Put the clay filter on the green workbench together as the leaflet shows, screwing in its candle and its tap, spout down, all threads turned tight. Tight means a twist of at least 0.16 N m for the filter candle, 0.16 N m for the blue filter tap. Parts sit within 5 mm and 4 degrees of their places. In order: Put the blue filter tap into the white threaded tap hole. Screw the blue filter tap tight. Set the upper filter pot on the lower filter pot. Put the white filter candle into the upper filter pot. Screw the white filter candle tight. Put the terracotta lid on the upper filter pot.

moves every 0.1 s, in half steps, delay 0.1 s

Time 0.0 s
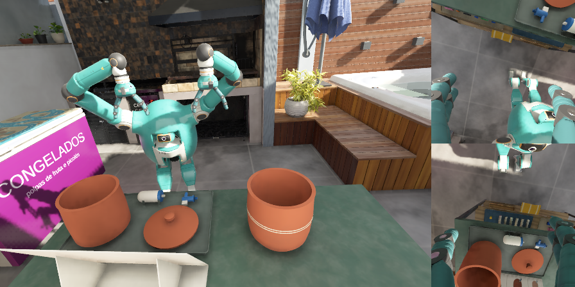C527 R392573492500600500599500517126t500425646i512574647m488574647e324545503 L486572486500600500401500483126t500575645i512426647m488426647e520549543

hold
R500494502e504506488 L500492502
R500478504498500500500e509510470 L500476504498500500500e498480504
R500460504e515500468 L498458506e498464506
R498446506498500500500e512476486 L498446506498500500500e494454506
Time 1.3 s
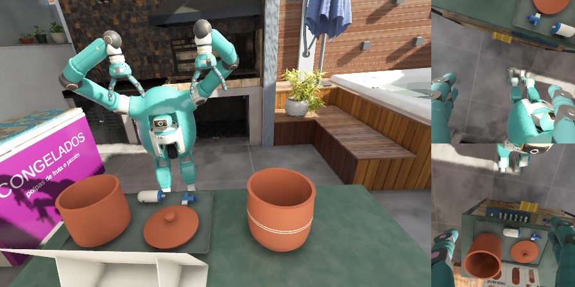C527 R392552493500600499598500517126t500425646i512574647m488574647e327530503 L486551487500600499401500483126t500575645i512426647m488426647e515528546

hold
hold
hold
L500498504
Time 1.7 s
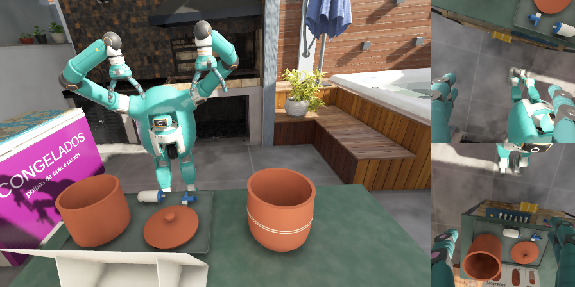C527 R392554492500600500599500517126t500425646i512574647m488574647e327531502 L486552486500600500401500483126t500575645i512426647m488426647e516529546

hold
hold
hold
hold
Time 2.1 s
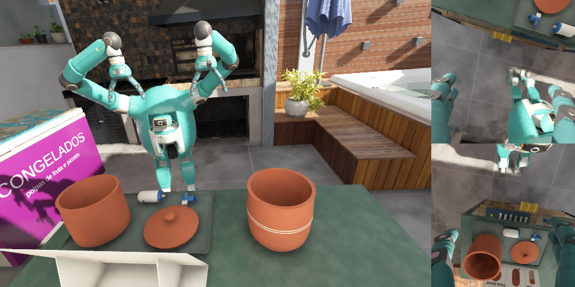C527 R392554492500600500599500517126t500425646i512574647m488574647e327531503 L486552486500600500401500483126t500575645i512426647m488426647e516529546

hold
R508508496500496500500t500506500i500494500m500494500e500496504 Lt500494500i500506500m500506500
R518522492500488500500t500512500i500488500m500488500e506492504 Lt500488500i500512500m500512500
R534540485500478498500i500489500m500489500e510496500 Lt500488500i500512500m500512500
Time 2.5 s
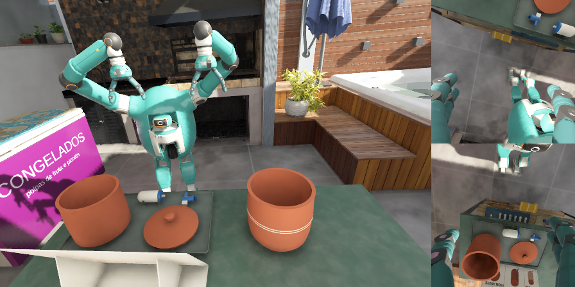C527 R394556491500600500598500521120t500431646i512568647m488568647e328530503 L486552486500600500401500483120t500569646i512432647m488432647e516529546

R548556477500470496500t500510499i500490499m500490499e520504490 Lt500490500i500511500m500511500
R557572471500464496500t500507500i500489500m500489500 Lt500493500i500511500m500511500
R563580467500460496500t500506500i500489500m500489500 Lt500495500i500511500m500511500
R567584467500458496500t500506500i500488500m500488500 Lt500495500i500511500m500511500
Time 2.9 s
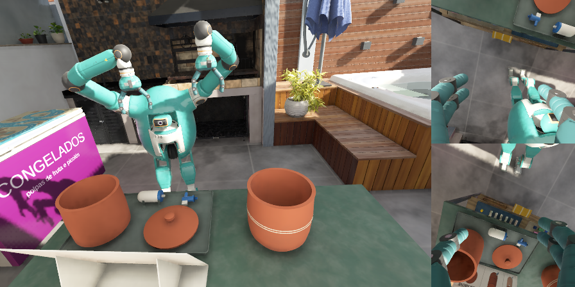C527 R406571486502600501589498546095t500442646i512554647m488554647e334535498 L486552486500600500401500483095t500558646i512446647m488446647e516529546

R567584467500456494500t500506500i500489500m500489500 Lt500494500i500511500m500511500
R567582467498456494500t500507500i500489500m500489500e547546467 Lt500493500i500511500m500511500
R567582467498458494500t500508500i500488500m500488500e550542473 Lt500492500i500511500m500511500
R567584467498458494500t500509500i500488500m500488500 Lt500491500i500512500m500512500
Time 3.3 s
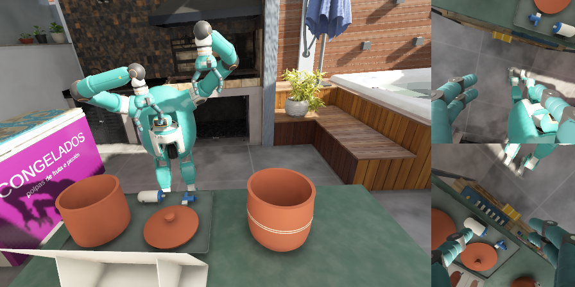C527 R421589478505600502570495572074t500449646i512541647m488541647e345545490 L486552486500600500401500483075t500551646i512459647m488459647e516529546

R567584469498456494500t500509500i500488500m500488500 Lt500491500i500512500m500512500
R565584469498456494500t500509500i500495500m500495500 Lt500491500i500506500m500506500
R565582467496458494500t500509500i500495500m500495500 Lt500491500i500505500m500505500
R567582467496458494500t500511500i500496500m500496500 Lt500489500i500504500m500504500
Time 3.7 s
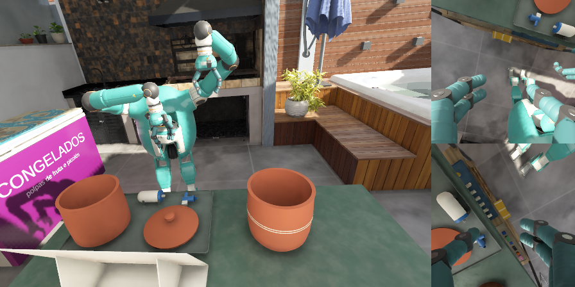C527 R436607472509600503542493590054t500460646i512532647m488532647e358557486 L486552486500600500401500483055t500540646i512468647m488468647e516529546

R567584467496458494500t500504500i500499500m500499500 Lt500489500
R567584467496458494500t500506499i500493499m500493499 Lt500494499i500507499m500507499
R565582467496458494500t500504500i500499500m500499500 Lt500497500i500501500m500501500
R557572471496462494500t500507499i500495499m500495499 Lt500498500
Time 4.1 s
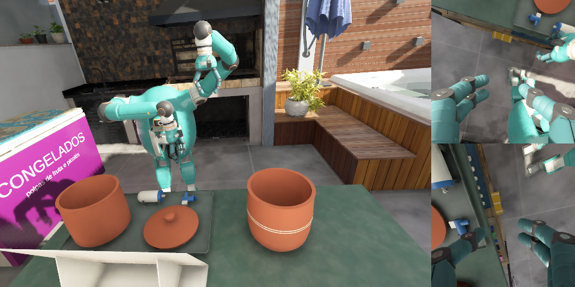C527 R451625465511599505512494599042t500468645i512527647m488527647e373571486 L486552486500600500401500483040t500531646i512474647m488474647e516529546

R550560475496468494500t500515496i500490497m500490497 Lt500498500i500498500m500498500
R536542481496478496500t500502500i500501500m500501500
R522524488496488496500t500498501i500504501m500504501
R508510494498494498500
